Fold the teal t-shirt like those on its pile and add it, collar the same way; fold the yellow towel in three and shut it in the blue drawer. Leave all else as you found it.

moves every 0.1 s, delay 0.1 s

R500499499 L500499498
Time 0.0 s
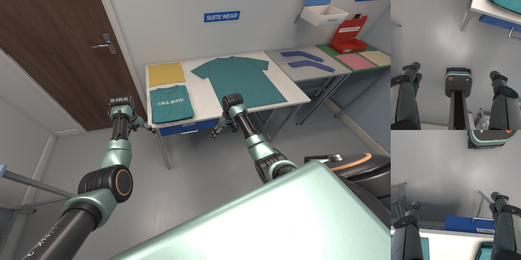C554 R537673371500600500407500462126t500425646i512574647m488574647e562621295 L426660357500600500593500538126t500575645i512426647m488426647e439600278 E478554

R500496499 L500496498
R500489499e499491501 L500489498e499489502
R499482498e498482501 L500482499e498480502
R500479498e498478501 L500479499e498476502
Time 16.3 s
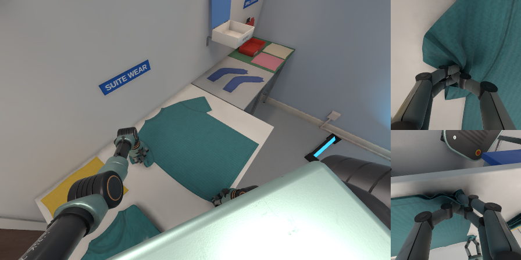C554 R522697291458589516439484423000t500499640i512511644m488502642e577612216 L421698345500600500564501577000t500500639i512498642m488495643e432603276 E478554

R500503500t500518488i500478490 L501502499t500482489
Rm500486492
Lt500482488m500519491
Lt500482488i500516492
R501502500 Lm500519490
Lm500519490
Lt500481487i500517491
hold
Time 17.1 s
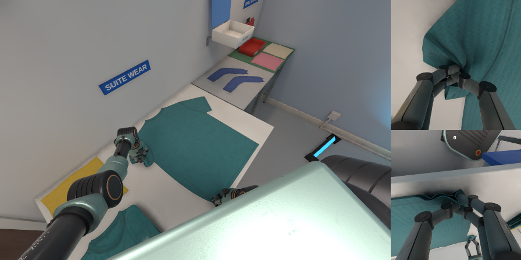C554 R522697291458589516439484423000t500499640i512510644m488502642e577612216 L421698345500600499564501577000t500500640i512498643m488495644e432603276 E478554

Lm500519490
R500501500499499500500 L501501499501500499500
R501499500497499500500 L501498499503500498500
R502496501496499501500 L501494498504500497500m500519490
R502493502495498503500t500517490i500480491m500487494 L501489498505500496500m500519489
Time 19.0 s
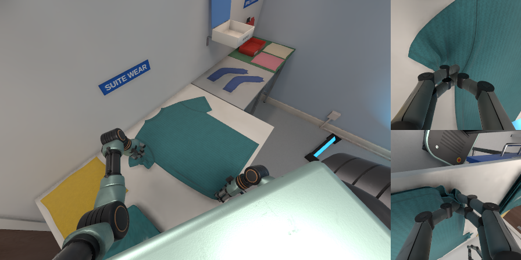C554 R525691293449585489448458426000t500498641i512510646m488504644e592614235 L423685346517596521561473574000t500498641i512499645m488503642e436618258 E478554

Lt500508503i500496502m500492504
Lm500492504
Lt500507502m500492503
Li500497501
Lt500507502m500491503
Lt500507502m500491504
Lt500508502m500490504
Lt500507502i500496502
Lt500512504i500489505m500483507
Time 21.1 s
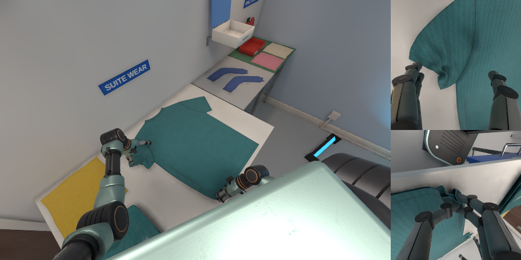C554 R525691293449585489448458426000t500498641i512510646m488504644e592614235 L422685346517596521565473571126t500573646i512428648m488429648e435618258 E478554

L496500498502512502500t500496500i500503499m500503499
L495500499502513503500t500499498
L495499499503514504500t500503497i500498497m500498497
L495499498503514504500t500500498i500501498m500501498
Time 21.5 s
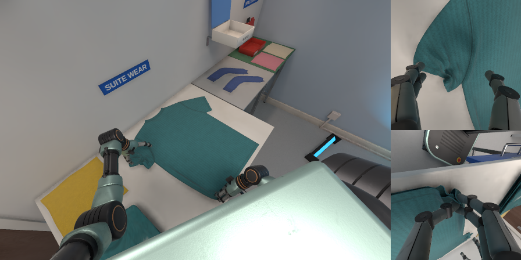C554 R525691293449585489448459426000t500498641i512510646m488504644e592614235 L420685346517596521578474557117t500567646i512433648m488433648e434618258 E478554

L494500498503516504500t500497499i500503499m500503499
L494500498503517504500t500495500i500505500m500504500
L493501498503518504500i500505500m500505500
L494501499503518504500i500506500m500505500
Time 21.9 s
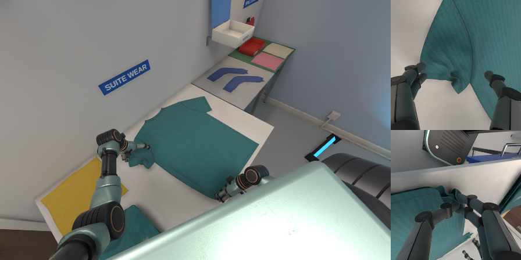C554 R525691293449585489448459426000t500498641i512510646m488504644e592614235 L417686346516596521592478531108t500563645i512437646m488437647e432618258 E478554

L494501499503518504500t500498500i500505500m500505500
L494501499503519504500t500498500i500506500m500505500
L495501498503519505500t500498500i500505500m500505500
L495501498503519505500t500495500i500506500m500505500
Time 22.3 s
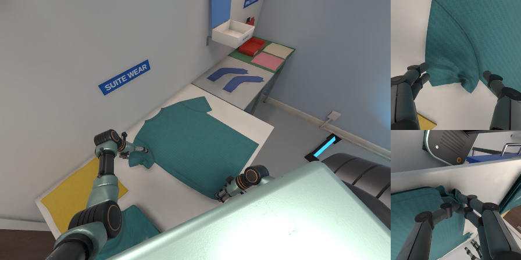C554 R525691293449585489448459426000t500498641i512510646m488504644e592614235 L415687346516597521598482507101t500561646i512443646m488442647e431617259 E478554

L494501499503518504500t500497500m500505500
L494502500504517504500t500494500i500505500m500505500
L495503499504517505500t500497500i500504500m500505500
L496504498503517505500t500495500i500505500m500505500
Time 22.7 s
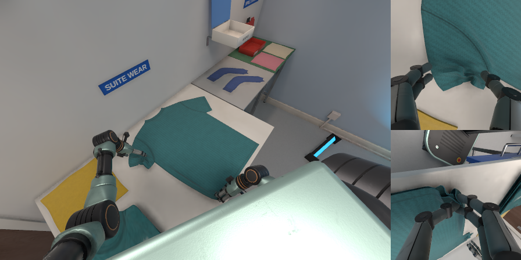C554 R525691293449585489448459426000t500498641i512510646m488504644e592614235 L413688346515596522597490479090t500556646i512449646m488448646e429617259 E478554

L496504499503516504500i500504500m500505500
L496504500503516504500t500494500i500505500m500505500
L496504500502514504500t500497500m500504500
L497504499502513504500t500494500i500505500m500505500
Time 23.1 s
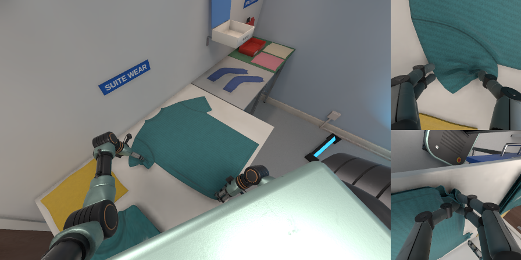C554 R525691293449585489448459426000t500498641i512510646m488504644e592614235 L411690346514597522588498453079t500550645i512454646m488454646e428617259 E478554

L497503499502512503500t500497500m500504500
L498504498502510503500t500494500i500505500m500505500
L498503499502508502500t500497500i500504500
L499502499502507502500t500486499i500512499m500512499
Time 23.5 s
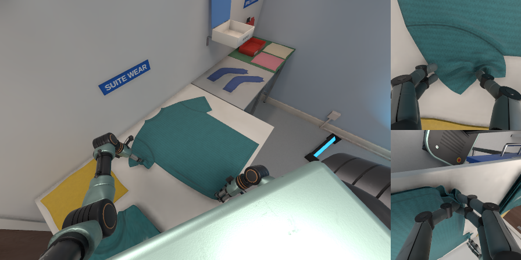C554 R525691293449585489448459426000t500498641i512510646m488504644e592614235 L410692346513597522581503441070t500545646i512459646m488458646e428616259 E478554

L498500500501505501500t500497500i500502500m500502500
L500500499t500491500i500507500m500507500
Lt500502501i500496501m500496501
Lt500502500
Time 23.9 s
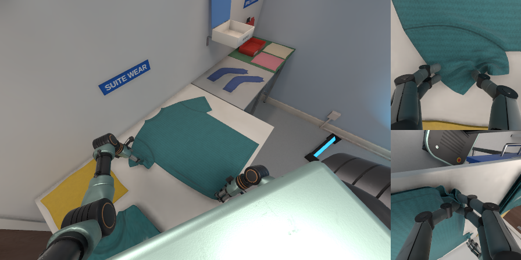C554 R525691293449585489448459426000t500498641i512510646m488504644e592614235 L410693346514596523577504437055t500537645i512465646m488465646e427616260 E478554

Lm500496500
hold
L500501499
L500503499
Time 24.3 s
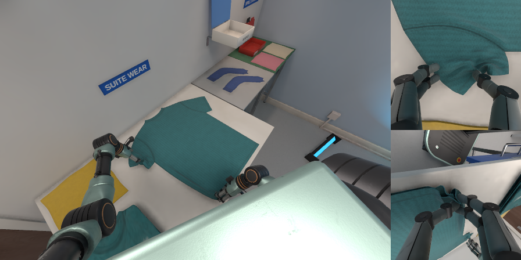C554 R525691293449585489448459426000t500498641i512510646m488504644e592614235 L410693346514596523577504437062t500540645i512461647m488461647e427616260 E478554

L499505499
L499505499
L500504499
L500503499
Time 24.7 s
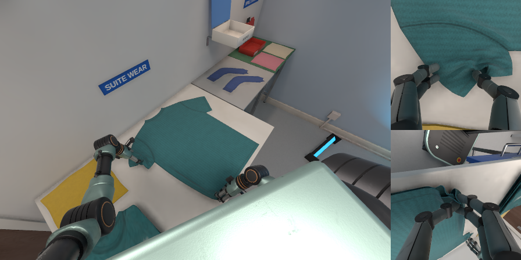C554 R525691293449585489448459426000t500498641i512510646m488504644e592614235 L410695346514596523577504437062t500540645i512461647m488461647e426616260 E478554

hold
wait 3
L500500499
L501502499
L501503500
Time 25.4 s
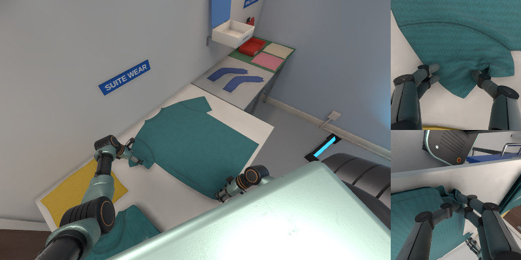C554 R525691293449585489448459426000t500498641i512510646m488504644e592614235 L410696346514596523577504437062t500540645i512461647m488461647e426615261 E478554

L501503500
L501503500
hold
hold
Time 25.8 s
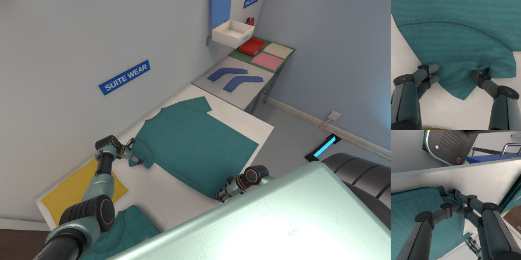C554 R525691294449585489448459425000t500498641i512510646m488504644e592614235 L410697347513596523577504437062t500541645i512461647m488461646e426614262 E478554

hold
Lt500499501m500499501
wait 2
Lt500499500
Lt500497500i500502500m500502500
Lt500489498i500508499m500508499
L501503498t500479495i500516497m500516497
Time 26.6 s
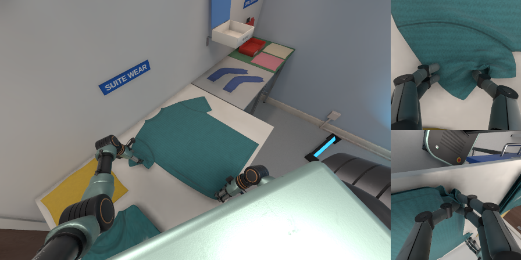C554 R524691294448585489448459425000t500498641i512510646m488504644e591614235 L410697347514596523577504437062t500540646i512461647m488461647e426614263 E478554

Lt500468490i500525494m500525494
L501502497500500501500t500472491i500523494m500525495
Lt500486496i500514497m500516497
L501500498501500500500t500497501i500505500m500506500
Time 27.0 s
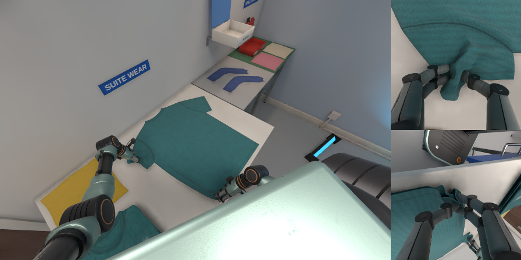C554 R525691293449585489448458426000t500498641i512510646m488504644e592614235 L410698346513597523577505437011t500511638i512484642m488483642e426615261 E478554

Lt500509505i500495503m500495503
Lt500517507i500488505m500488505
Lt500521506i500484504m500483505
L501501498t500514504i500489502
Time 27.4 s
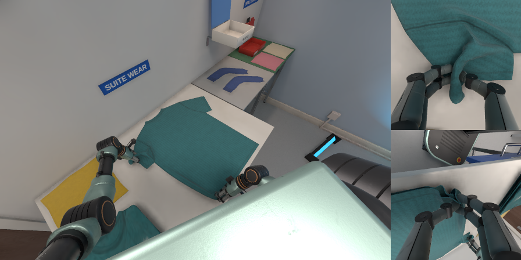C554 R525691293449585489448459425000t500498641i512510646m488504644e592614235 L410698346513596524577505437013t500515641i512484644m488486643e427615261 E478554

L501502498500500500500t500509502m500487503
Lt500503502i500500501m500492503
Lt500499501i500502500m500499501
L501504497500500500500t500489497i500510498m500509498
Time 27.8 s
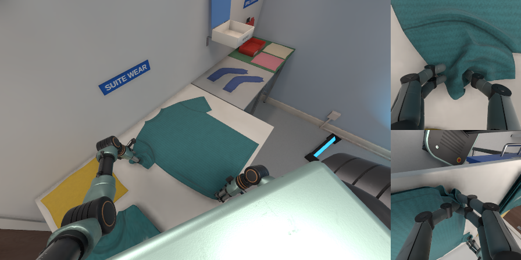C554 R525691294449585489448459425000t500498641i512510646m488504644e591614235 L410697347512596524577506437035t500526644i512473646m488474646e427615261 E478554

Lt500477491i500519494m500519494
L501504497t500469485i500525490m500527490
L502502497500500500500t500477489i500520493m500522493
L501500498t500488496i500512497m500513497
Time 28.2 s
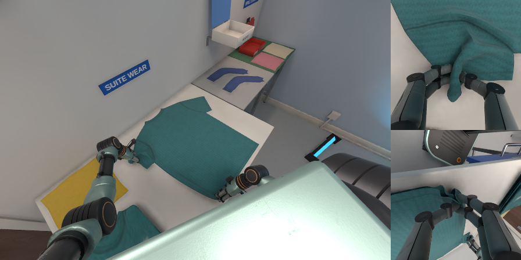C554 R525691293449585489448458426000t500498641i512510646m488504644e592614235 L411698346512596524577506437000t500506638i512489642m488490641e428616260 E478554

L501501498t500493498i500508498m500508499
L501502499500500500500t500497500i500505499m500505500
Lt500500501i500503500m500502501
Lt500503503i500500501m500500502
